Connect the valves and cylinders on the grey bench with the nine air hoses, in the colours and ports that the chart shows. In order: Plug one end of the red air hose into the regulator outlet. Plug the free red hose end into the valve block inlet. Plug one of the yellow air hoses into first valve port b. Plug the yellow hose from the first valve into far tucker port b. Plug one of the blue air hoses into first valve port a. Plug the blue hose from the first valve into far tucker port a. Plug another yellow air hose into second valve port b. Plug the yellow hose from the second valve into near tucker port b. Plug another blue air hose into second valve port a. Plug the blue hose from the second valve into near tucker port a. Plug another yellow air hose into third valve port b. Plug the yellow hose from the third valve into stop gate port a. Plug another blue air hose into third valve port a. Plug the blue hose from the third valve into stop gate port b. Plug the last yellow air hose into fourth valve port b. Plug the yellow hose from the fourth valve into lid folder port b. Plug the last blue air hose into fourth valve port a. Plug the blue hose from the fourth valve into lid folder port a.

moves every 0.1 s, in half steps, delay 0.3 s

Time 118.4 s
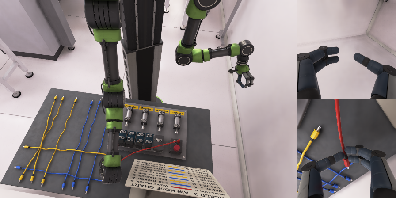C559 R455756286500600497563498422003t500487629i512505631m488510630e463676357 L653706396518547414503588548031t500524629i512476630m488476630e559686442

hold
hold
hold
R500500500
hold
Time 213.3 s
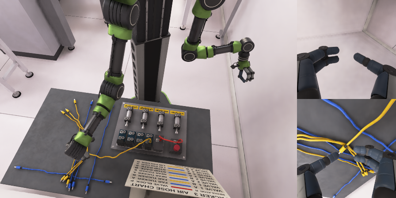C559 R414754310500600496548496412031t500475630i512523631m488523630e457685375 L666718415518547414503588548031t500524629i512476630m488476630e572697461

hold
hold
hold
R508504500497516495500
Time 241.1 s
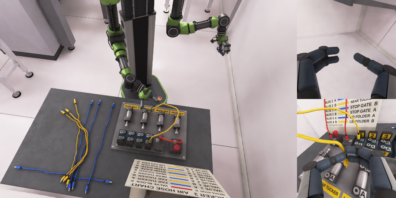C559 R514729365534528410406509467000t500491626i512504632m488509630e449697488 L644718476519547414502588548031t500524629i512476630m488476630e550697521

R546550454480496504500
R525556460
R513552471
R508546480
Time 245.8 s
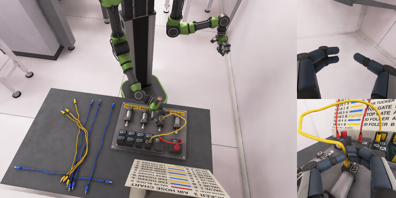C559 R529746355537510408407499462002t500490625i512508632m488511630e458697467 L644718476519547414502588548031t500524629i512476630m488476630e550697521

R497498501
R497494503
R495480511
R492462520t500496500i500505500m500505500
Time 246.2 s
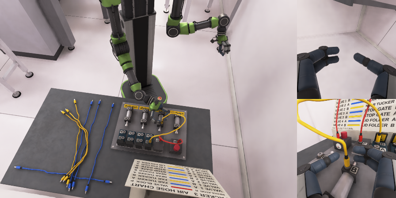C559 R529746355537509408407498462030t500476630i512523630m488523630e458697467 L644718476519547414502588548031t500524629i512476630m488476630e550697521

R485454533t500491500i500509500m500509500
R482454545t500496500i500504500m500504500
R475460561t500490505i500510505m500510505
R467466578t500494505i500504501m500504501
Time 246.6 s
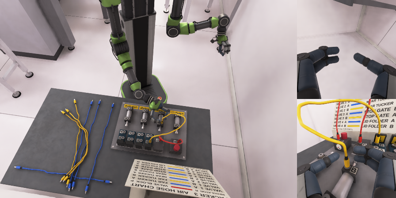C559 R529742357537510408407499462033t500474629i512525630m488525630e456697471 L644718476519547414502588548031t500524629i512476630m488476630e549697521

R459472596t500489511i500511511m500511511
R453480609500500500500t500490512i500512513m500511513
R447486617504498499500i500510512
R441494614515498500500t500495506
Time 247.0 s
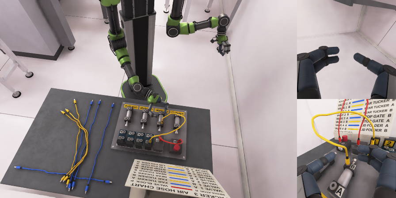C559 R525736367537510408407498462051t500465634i512533633m488533633e449697484 L644718476519547414502588548031t500524629i512476630m488476630e549697521

R431502579533500502500t500498502m500501502
R424510535551504503500t500501499i500498500m500499500
R417516485565508508500t500505499i500496500m500496500
R411520456572512510500t500503496i500496495m500496495
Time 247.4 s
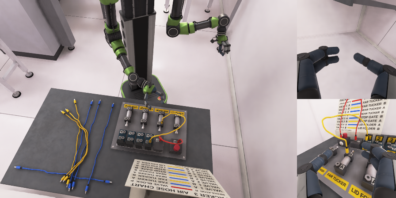C559 R516734385538514409408500462072t500455645i512545646m488544646e440693501 L644718476519547414502588548031t500524629i512476630m488476630e550697521

R403518441574514512500t500504493i500495493m500495493
R392514443575518515500t500507488i500493488m500493488
R376508461575520515500t500504493i500497493m500497493
R361502482572522516500t500507491i500493491m500493491
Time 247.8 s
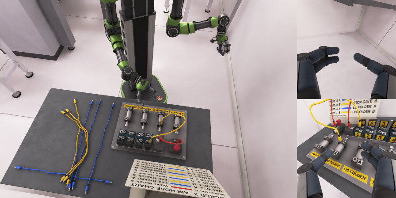C559 R504737384534545418406509466065t500458643i512540644m488540644e447693503 L644718476519547414502588548031t500524629i512476630m488476630e550697521

R350496505571526516500i500496495m500496495
R344492523569526515500t500508496i500492496m500492496
R343494535567528515500t500501500i500500499m500500499
R345498540567528515500t500508497i500494498m500494498
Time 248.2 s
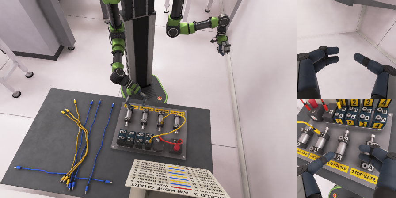C559 R484739378522577440403512480050t500466632i512533633m488533633e453696493 L644718476519547414502588548031t500524629i512476630m488476630e550697521

R353516542567528515500t500505500i500495500m500495500
R368536541565528514500
R404554531555522511500t500502500i500498500m500498500
R442560519539516508500t500509496i500494498m500494498
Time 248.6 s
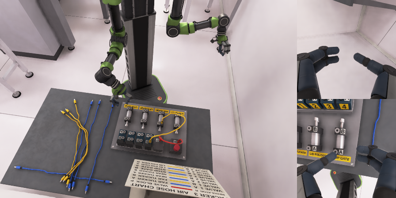C559 R458739383508595470400508499039t500472629i512528630m488528630e454697482 L644718476519547414502588548031t500524629i512476630m488476630e550697521

R474546509522508505500t500501500i500499500m500499500
R492526506510504503500t500499501
hold
hold
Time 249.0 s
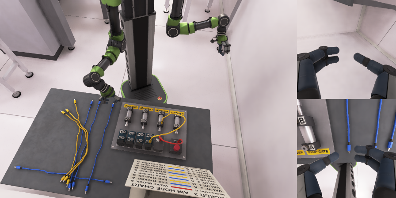C559 R443748389501600498401501513027t500479628i512523630m488523630e452697474 L644718476519547414502588548031t500524629i512476630m488476630e550697521

hold
hold
hold
R498524499
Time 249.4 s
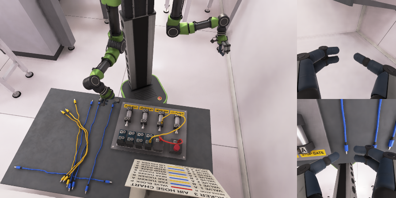C559 R442750389500600500401500514031t500476629i512523630m488523630e452697473 L644718476519547414502588548031t500524629i512476630m488476630e549697521

R500550500500502500500
R500576500
R500586500
R500578500498502499500
R500560500
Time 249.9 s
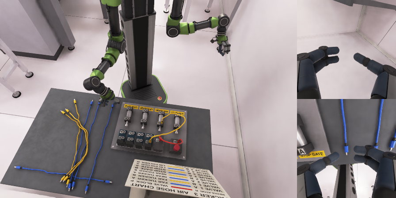C559 R442754389500600500401500514031t500476629i512523630m488523630e452697473 L644718476519547414502588548031t500524629i512476630m488476630e550697521

R499536502
R499518502
hold
hold
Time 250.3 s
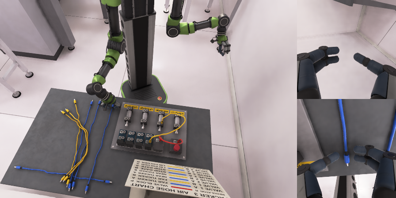C559 R442766389500600500401500515031t500476629i512523630m488523630e451697472 L644718476519547414502588548031t500524629i512476630m488476630e550697521

hold
Rt500503501i500496500m500496500
Rt500504501i500495500m500495500
hold
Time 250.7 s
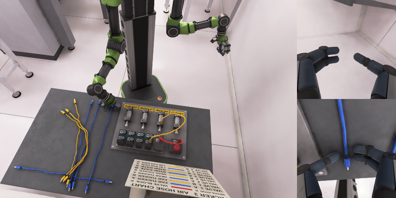C559 R443768389500600500401500515030t500476629i512523630m488523630e451697472 L644718476519547414502588548031t500524629i512476630m488476630e550697521

Rt500504500i500495500m500495500
Rt500504500i500495500m500495500
Rt500504500i500495500m500495500
Rt500504501i500495500m500495500
